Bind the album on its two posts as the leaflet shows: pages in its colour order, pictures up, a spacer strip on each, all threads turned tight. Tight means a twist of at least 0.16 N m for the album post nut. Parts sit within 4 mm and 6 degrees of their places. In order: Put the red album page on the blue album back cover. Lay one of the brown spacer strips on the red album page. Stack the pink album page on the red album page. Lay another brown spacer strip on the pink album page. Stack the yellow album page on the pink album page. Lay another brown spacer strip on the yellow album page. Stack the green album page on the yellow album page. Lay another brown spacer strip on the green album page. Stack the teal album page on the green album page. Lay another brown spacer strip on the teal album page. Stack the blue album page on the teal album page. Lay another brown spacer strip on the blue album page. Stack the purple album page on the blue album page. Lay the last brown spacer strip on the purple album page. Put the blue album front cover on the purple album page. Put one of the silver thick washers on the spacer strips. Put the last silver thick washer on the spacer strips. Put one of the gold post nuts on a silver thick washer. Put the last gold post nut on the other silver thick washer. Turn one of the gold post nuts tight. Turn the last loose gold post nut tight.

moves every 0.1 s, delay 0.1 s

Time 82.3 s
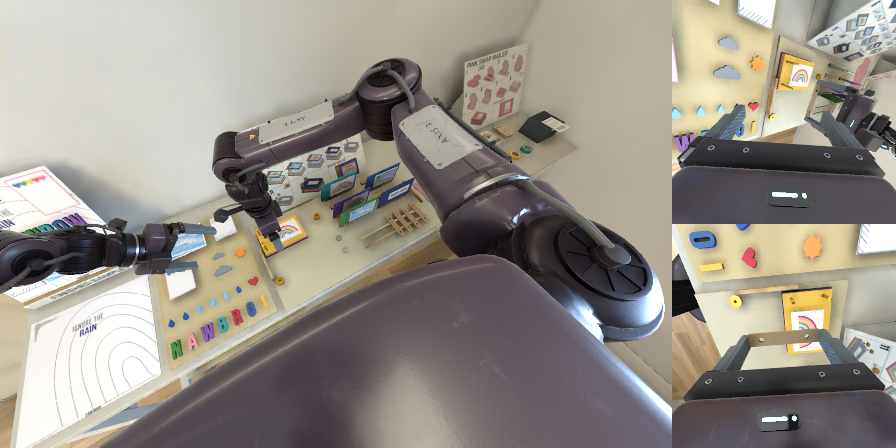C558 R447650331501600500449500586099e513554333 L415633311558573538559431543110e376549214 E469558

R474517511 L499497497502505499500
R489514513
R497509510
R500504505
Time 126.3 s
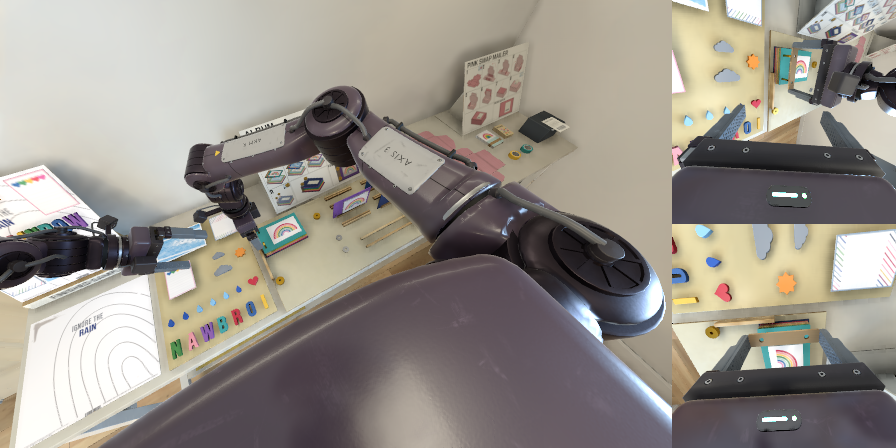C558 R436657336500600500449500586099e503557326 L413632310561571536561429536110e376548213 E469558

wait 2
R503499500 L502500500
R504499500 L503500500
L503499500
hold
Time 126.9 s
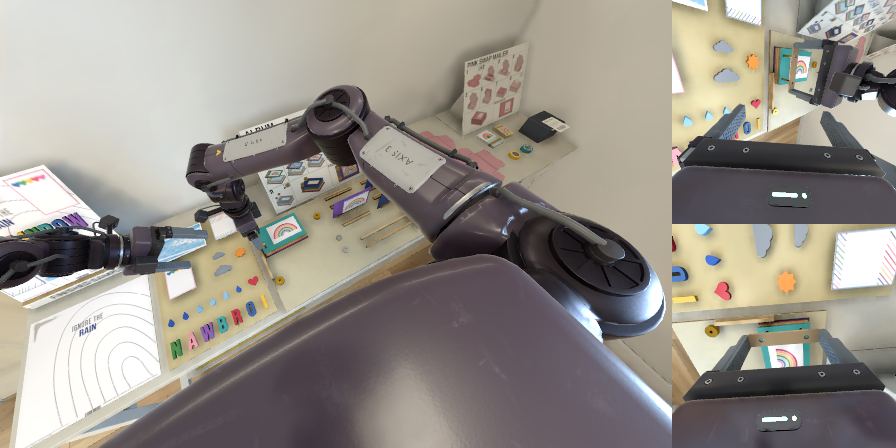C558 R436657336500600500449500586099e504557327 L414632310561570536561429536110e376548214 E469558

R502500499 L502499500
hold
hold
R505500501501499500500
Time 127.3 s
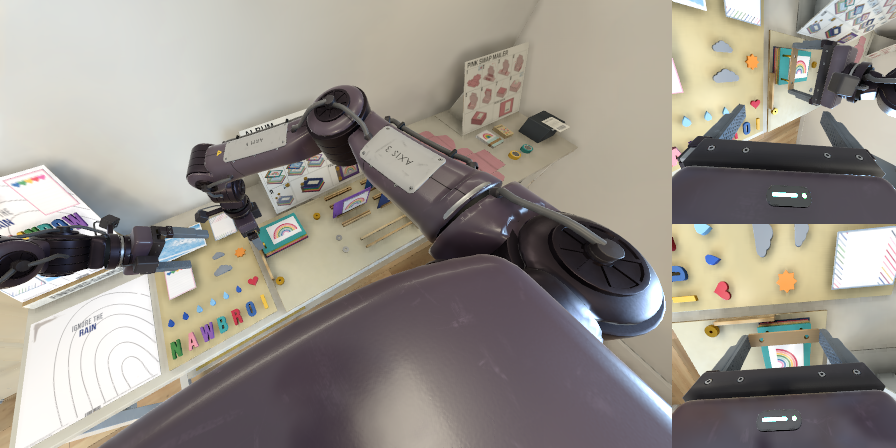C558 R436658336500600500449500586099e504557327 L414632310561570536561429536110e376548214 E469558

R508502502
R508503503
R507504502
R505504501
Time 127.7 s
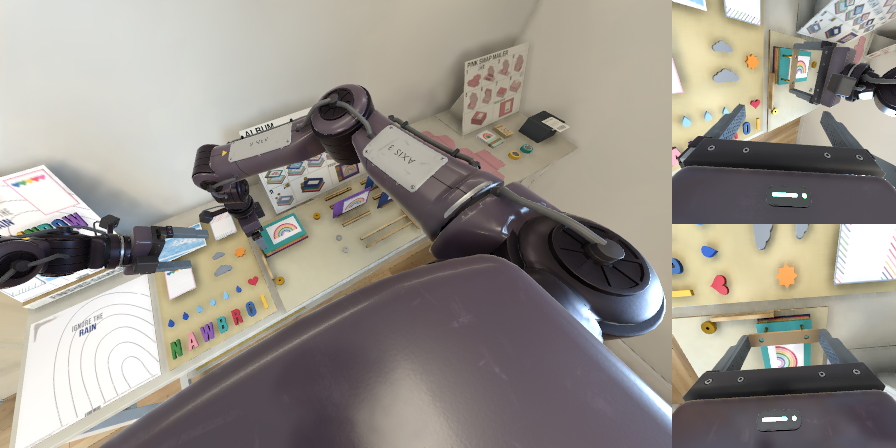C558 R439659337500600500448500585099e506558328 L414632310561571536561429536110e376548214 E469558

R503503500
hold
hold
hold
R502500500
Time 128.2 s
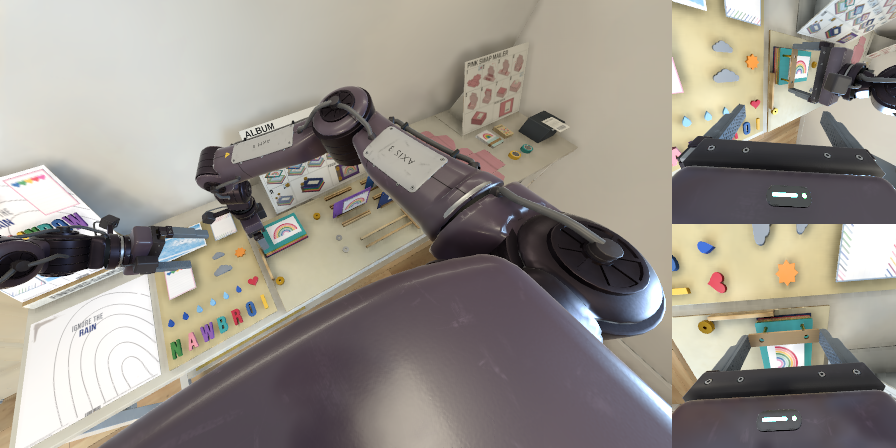C558 R439660337500600500448500585099e506558328 L414632310561570536561429536110e376548214 E469558

R502501500
R502503499
R502505499
R502510500
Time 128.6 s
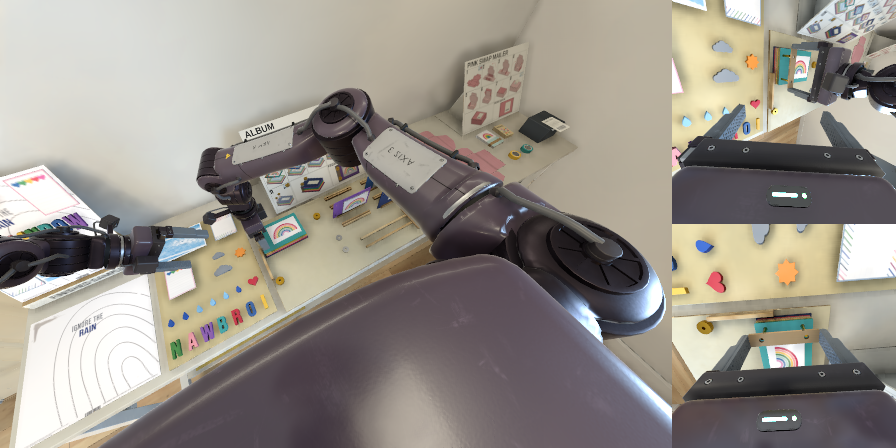C558 R439662337500600500448500585099e505559328 L414632310561570536561429536110e376548214 E469558

R502514500
R502516499
R502515499500500500511
R501509499
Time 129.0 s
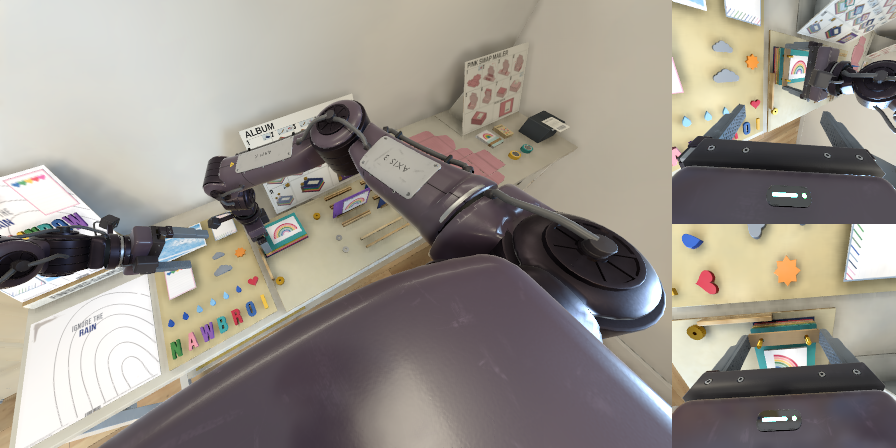C558 R439669337500600500448500585099e504563326 L414632310561571536561429536110e376548214 E469558

hold
hold
hold
hold
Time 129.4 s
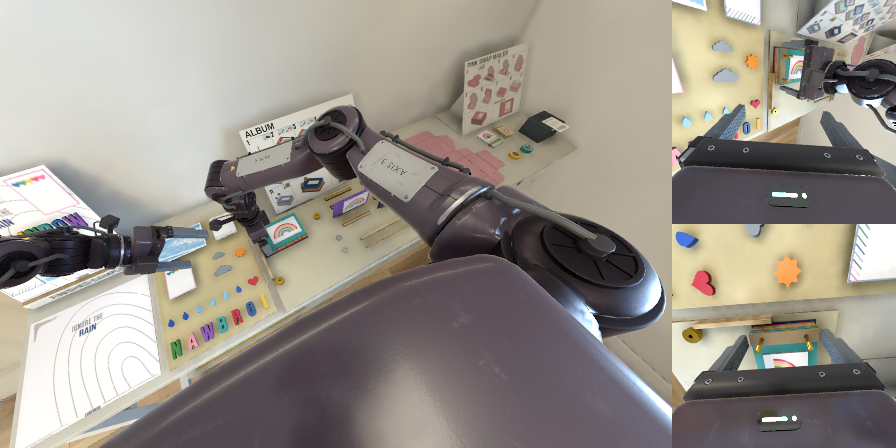C558 R439669338500600500448500585110e504564326 L414632310561570536561429536110e376548214 E469558

hold
hold
R502489499
R504477500
R511463505e511475511
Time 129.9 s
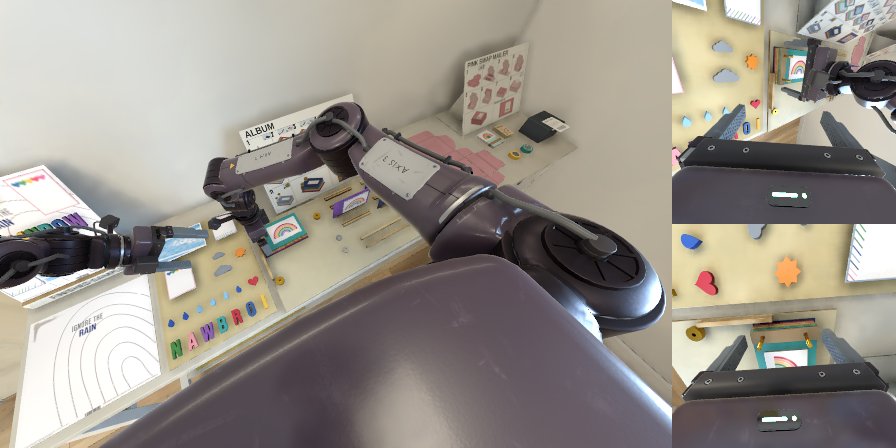C558 R440665338500600500448500585110e506561328 L414632310561570536561429536110e376548214 E469558

R521455511
R538465521
R553481529500500500460
R560490533500500500460
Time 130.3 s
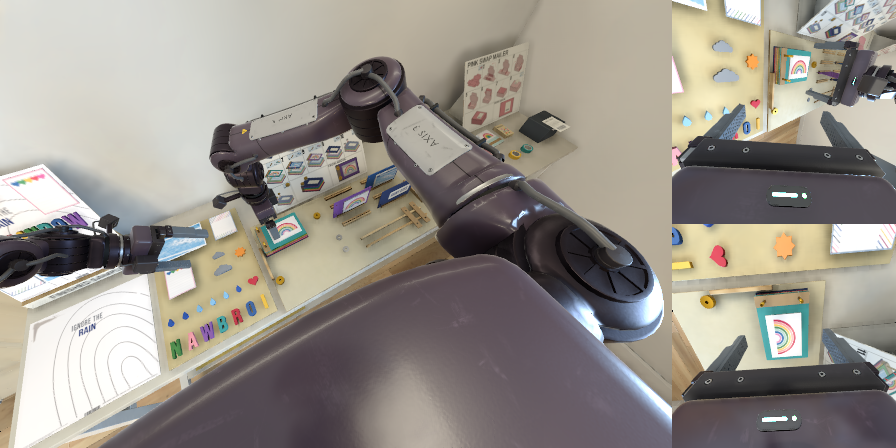C558 R451651345500600501448499585110e516551334 L414631310561570536561429536110e377548214 E469558

R560491533500500500460e549488512
R559491533
R558491532500500500460
R559494532500500500460
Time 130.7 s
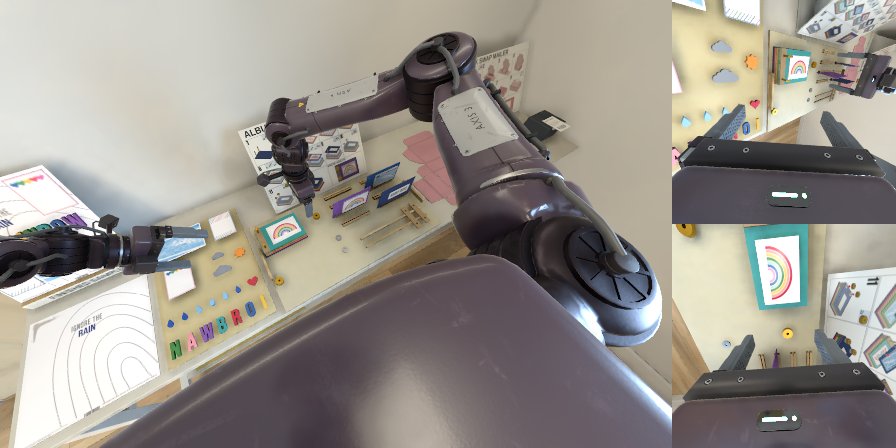C558 R479647361499600501448499585073e544545340 L414631310561570536561429536110e376548213 E469558

R558496534501500500464e537495498
R558498535e534496496
R557499534501500501500e531499495
R558500534502501501500
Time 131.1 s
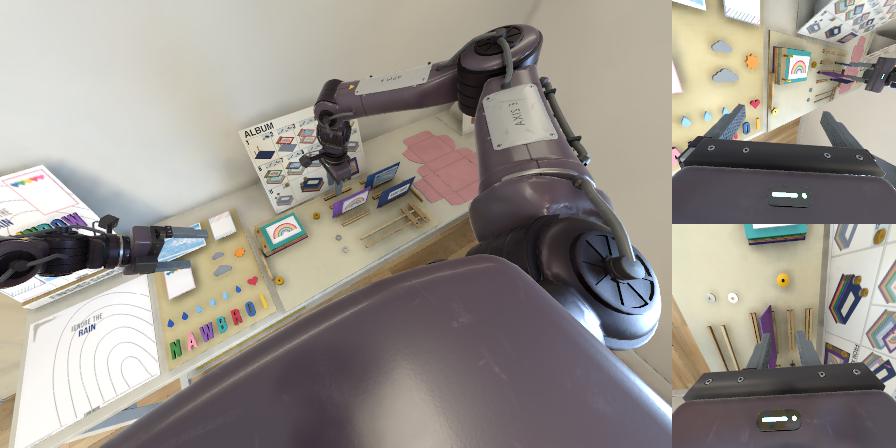C558 R505646377499600502448498585037e562544339 L414632310561571536561429536110e376548213 E469558

R557500534e526508494
R558500534502500500500
R557500534502500501500
R555499533e510510497
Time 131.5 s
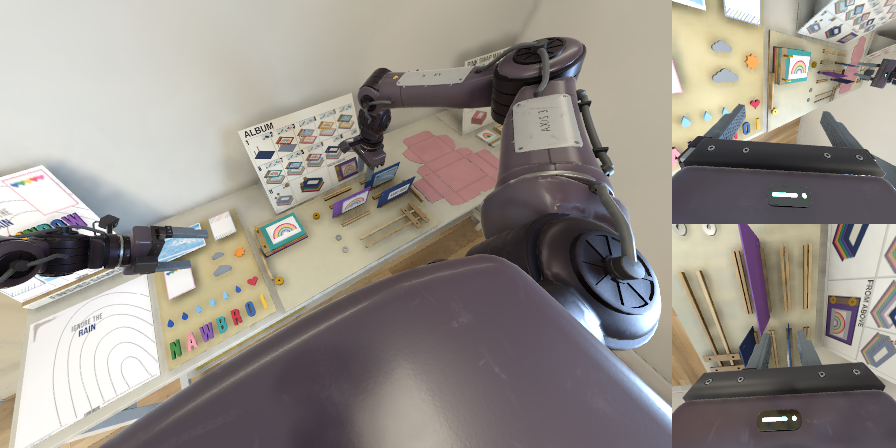C558 R529646393497600504448495585037e573546335 L413631310561571536561429536110e376548213 E469558

R552499530501501500500
R539499522502501500500
R524499514502500500500
R511499506
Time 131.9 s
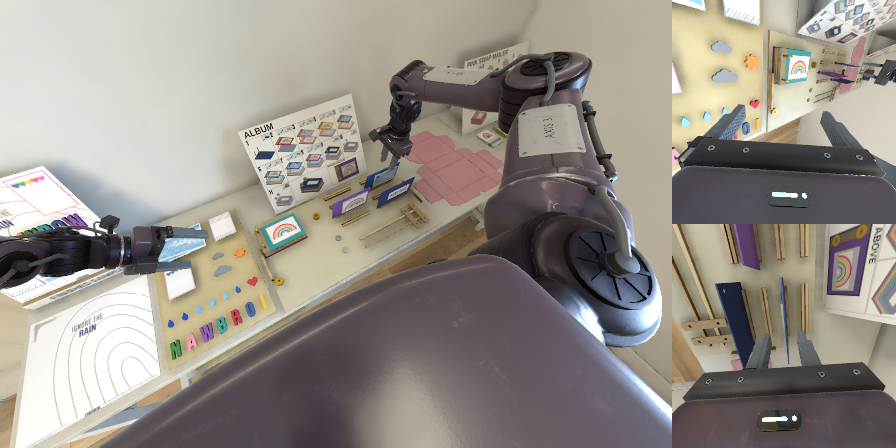C558 R547647404496600506449493586037e576549334 L413632310561571536561429536110e375549213 E469558

hold
hold
hold
hold
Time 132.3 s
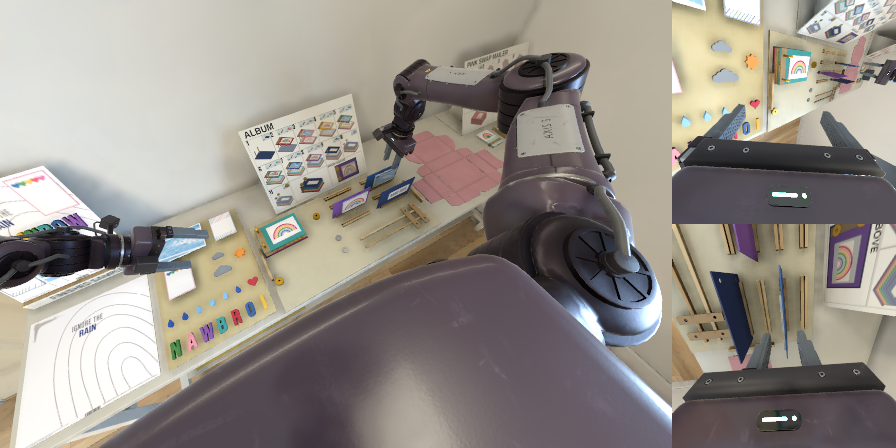C558 R548647404497600506449493586037e576550335 L414632310561571536561429536110e376549214 E469558

hold
R499499498
R498499497
hold
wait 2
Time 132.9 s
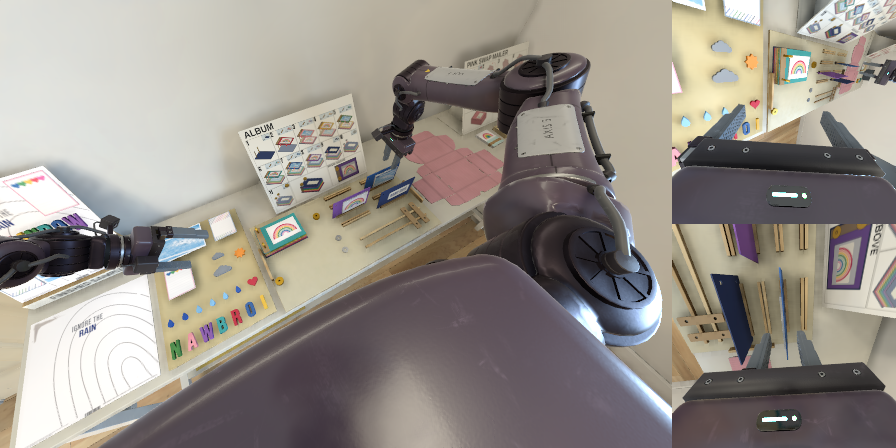C558 R547647404497600506449493586037e576549335 L413632310561571536561429536110e376549214 E469558

R500510499
R500521500500499500500
R499525500
R499522500500500500464
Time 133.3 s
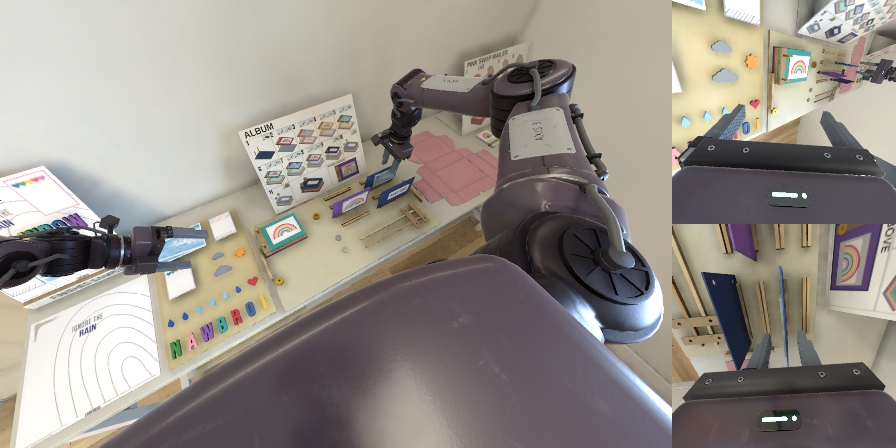C558 R547654404497600506448493585037e573553336 L413632310561571536561429536110e375549214 E469558

R500513499
hold
hold
L500499498
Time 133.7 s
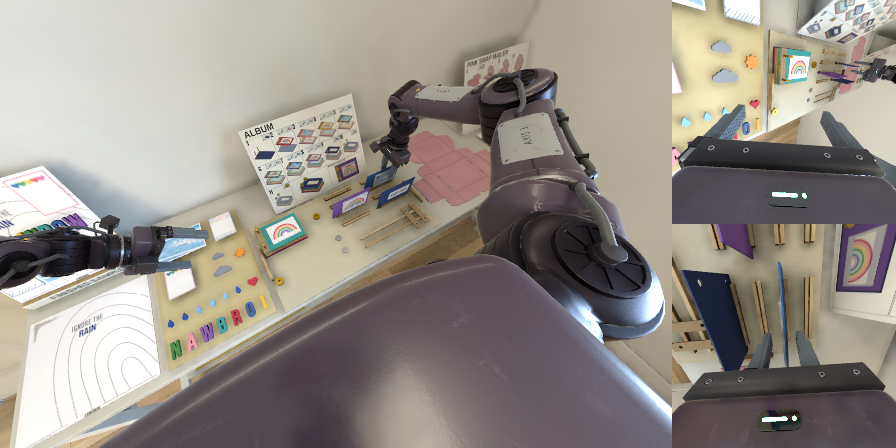C558 R547658405497600506448493585020e572555336 L414632310561571536561429536110e375549213 E469558

hold
hold
hold
R500498498
R500490498
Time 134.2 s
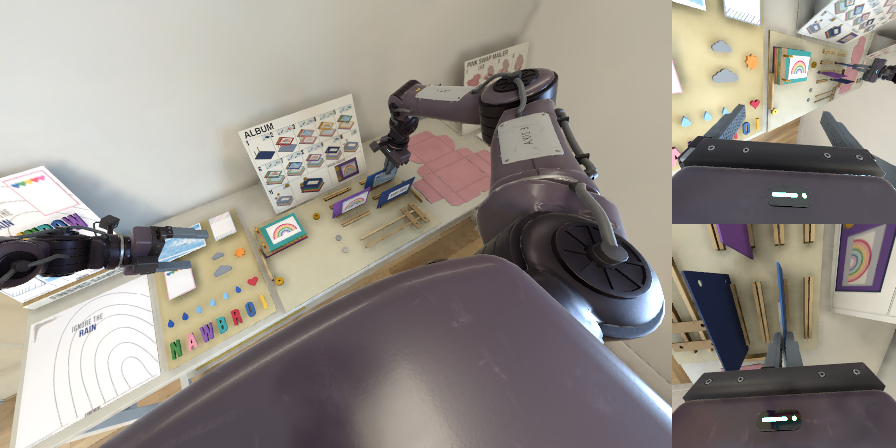C558 R547658405497600506449493586005e572555336 L413632310561571536561429536110e376549213 E469558

R501478497
R501459496
R501445494 L501499498
R498441490498503501500e509476494 L504499500
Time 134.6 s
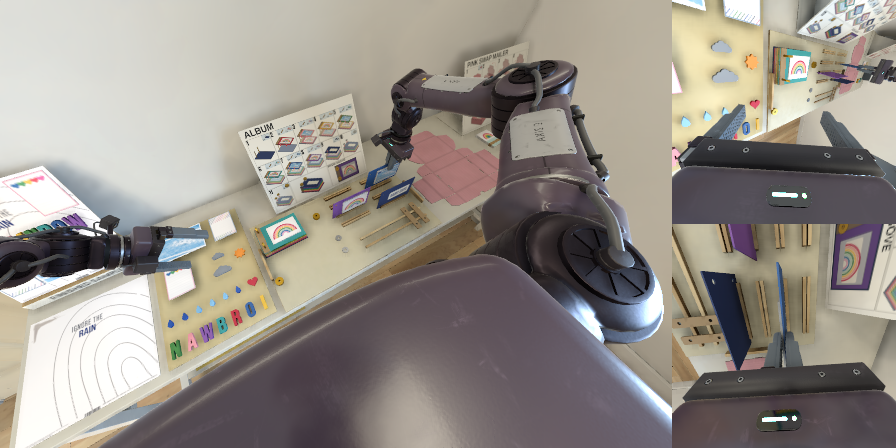C558 R547645404496600506448493585005e577548334 L414632310561571536561429536110e375549213 E469558

R493447483495507501500e504478495 L509499504
R483468474491513502500e496488500 L517500510
R475490465487519503500 L525500514
R470500461486522503500e493500504 L533500518e505501524
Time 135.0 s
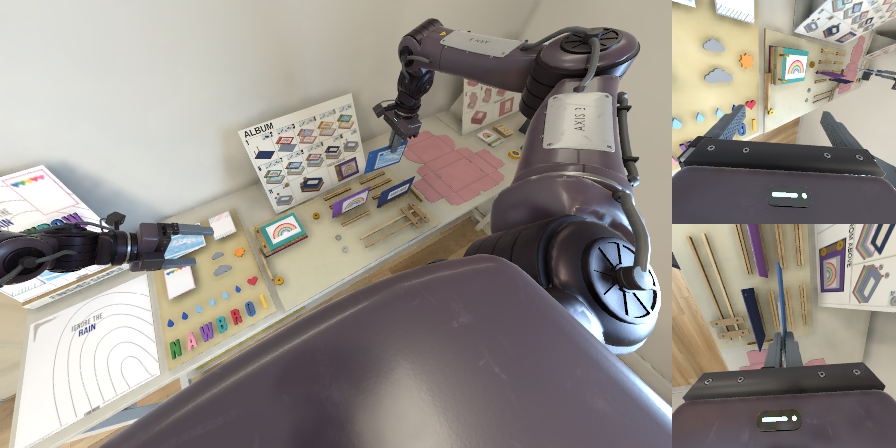C558 R544627398495600500458497591005e579542333 L418631313561571536561429536110e376549216 E469558

R469501461486523504500e494498503 L538499521e506500529
R470501460485522504500e497497501 L540499521
R470500460485522504500e498500501 L540499521
R468499460486523504500e504506499 L539499521
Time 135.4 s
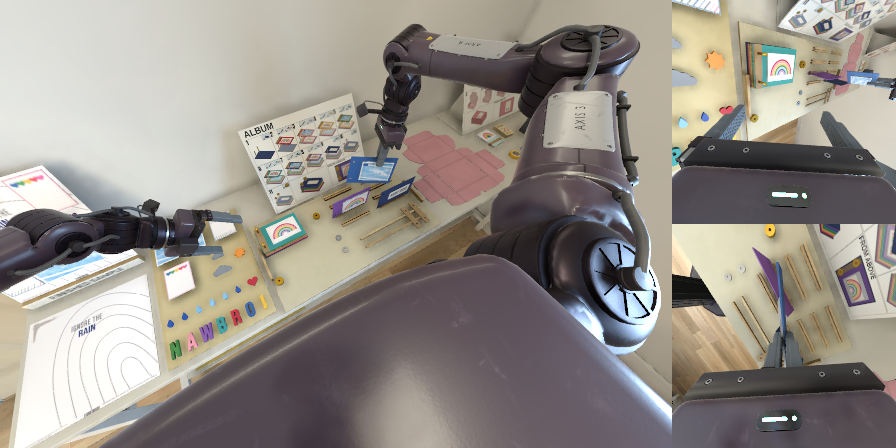C558 R529628379486597480494519598005e580541332 L436632323561571536561429536110e379550230 E469558

R468500461486523504500e507509498 L539498522
R469500461485522504500 L539500521
R468499462485522505500 L539499521
R468499462486523505500 L539499521
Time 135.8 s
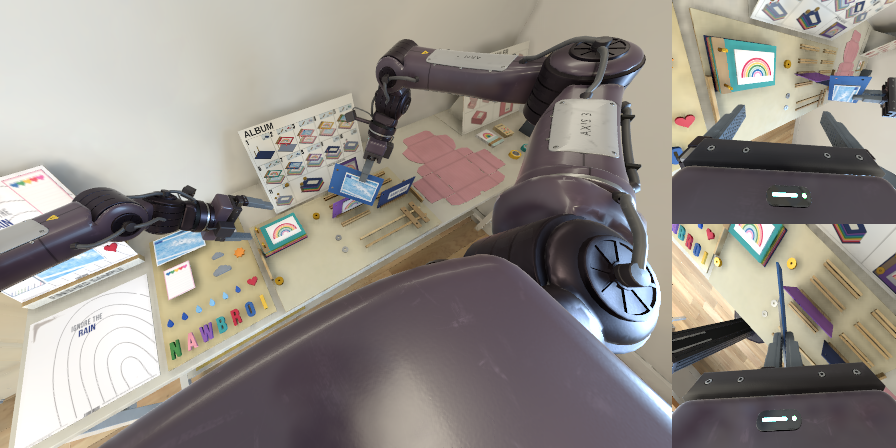C558 R516628362472590467525540588005e585546330 L453632334561571536561429536110e385552244 E469558

R468499462486523504500 L538499520
R467500463486523504500 L534499518
R466501465486523504500 L528499515
R465503470486522505500 L519499510
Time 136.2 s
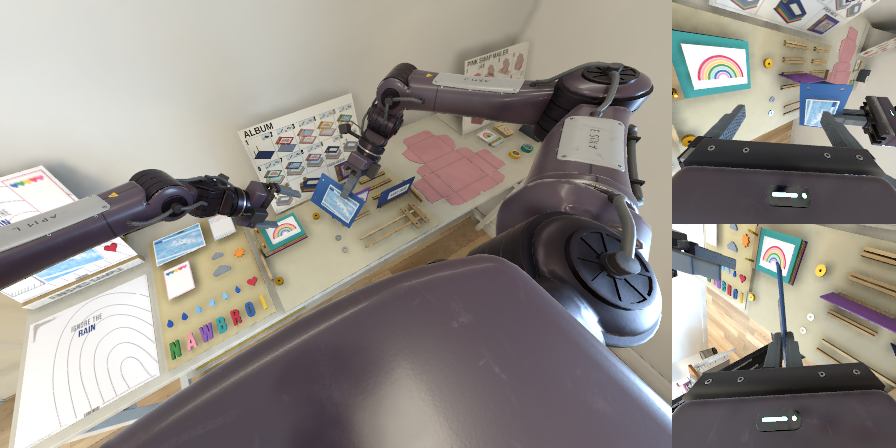C558 R501628347455581463549558565005e591552326 L469632343561571536561429536110e393555256 E469558

R466505476487521505500 L511499506
R473505483490516503500 L505499502
R482503489493511502500
R491501494
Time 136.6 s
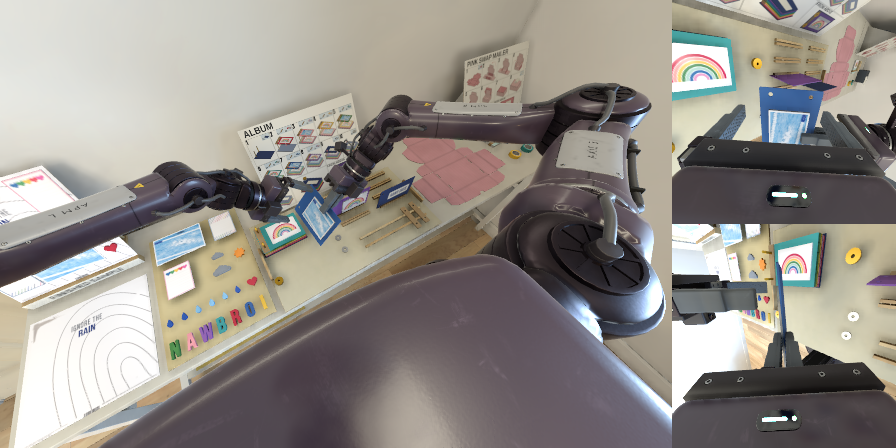C558 R489630338441572463560569539005e592556325 L474631346561571536561429536110e395556258 E469558

R498500497499502501500
hold
hold
hold
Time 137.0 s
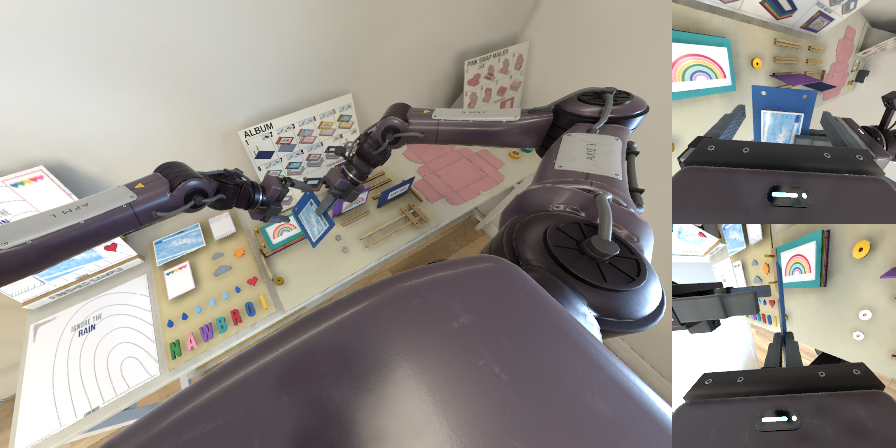C558 R488631337439570464561571536005e593556324 L474631346561571536561429536110e395556258 E469558

hold
L498499498
L497499498
hold
L499499498
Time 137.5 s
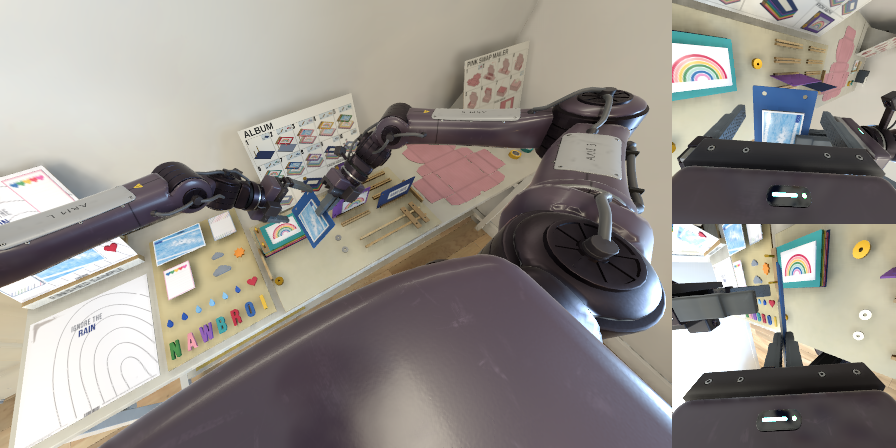C558 R488631337439571464561571536005e593556324 L473631346561571536561429536110e395556258 E469558

hold
hold
L504505501500500499500
L508510505e510506510
L510511505500501499500e512506512
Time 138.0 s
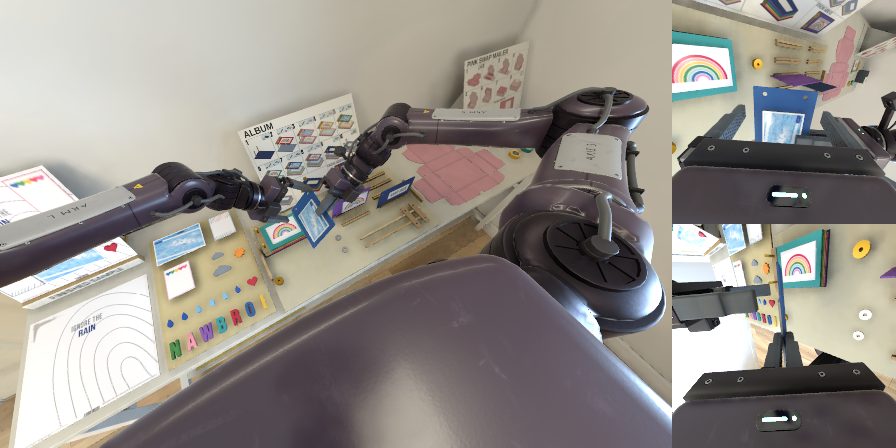C558 R488631337439571464561571536005e593556324 L474633346562570536560429536110e397557260 E469558

L509508505501501500478
L505505501501500500500
hold
L499499498
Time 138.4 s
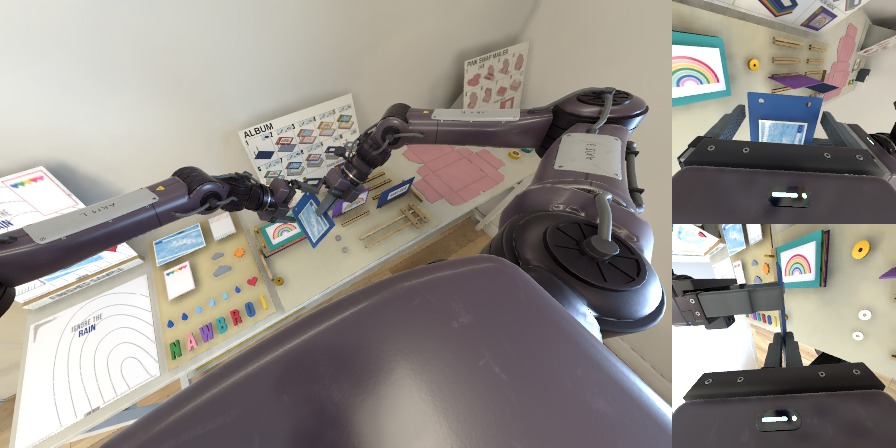C558 R488631337439570464561571536005e592556324 L477637348562570536560428535105e398559261 E469558

hold
hold
R500499499500500500527
hold
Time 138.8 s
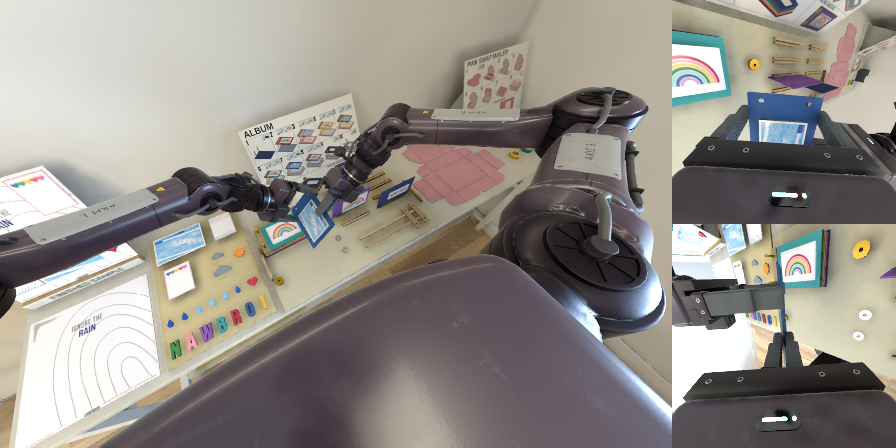C558 R488631337439571464561571536005e593556324 L477637348562570536560428535099e399559261 E469558

hold
hold
hold
hold
hold
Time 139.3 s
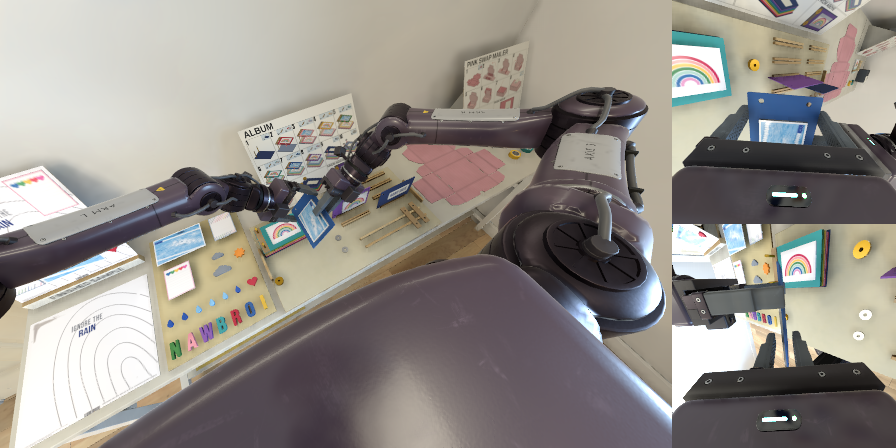C558 R488631337439571464561571536032e593556324 L477637348562570536560428535099e399559261 E469558

hold
R501498499
R506493502
R513486506501499500500 L499499498499499500500
R526481511503495499500 L497500498498496500500
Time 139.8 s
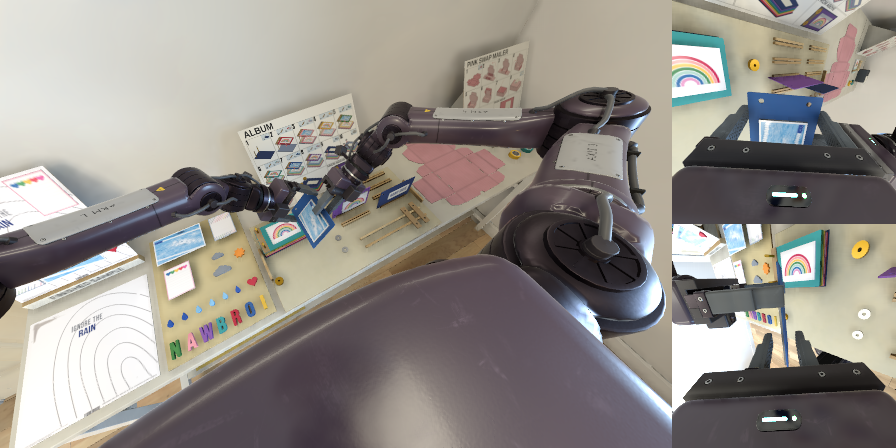C558 R490629338439571464561571536032e595555323 L477637348562570536560428536099e399559261 E469558

R538481514506490498500 L494502498496492501500
R542494512510483497500 L488505498491485503500
R542508509512478497540 L483507498487478504500
R542514508513475496540 L480509497485474504500
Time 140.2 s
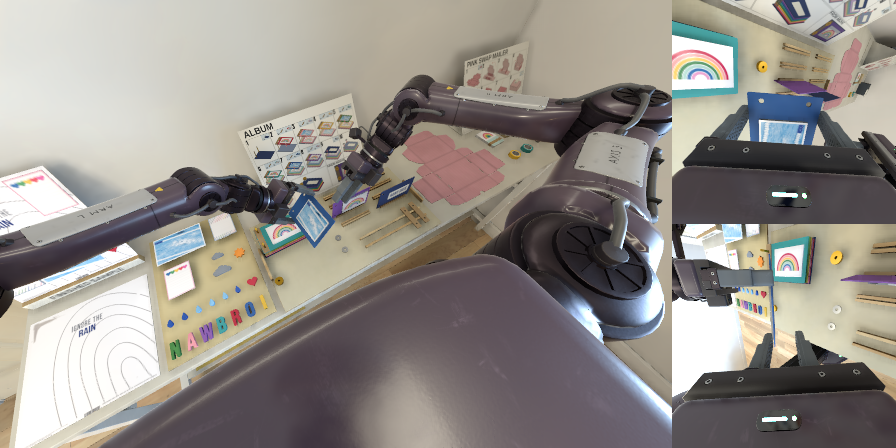C558 R506625344448576462554564555032e597553321 L473639348553575539554435553099e398559261 E469558

R542515508514474495540 L479511496484472504500
R542515507515475496540e498494502 L479510496484472504500
R543515508515475496540 L479509495484473505500
R543515509514475495540 L480508494484473505500
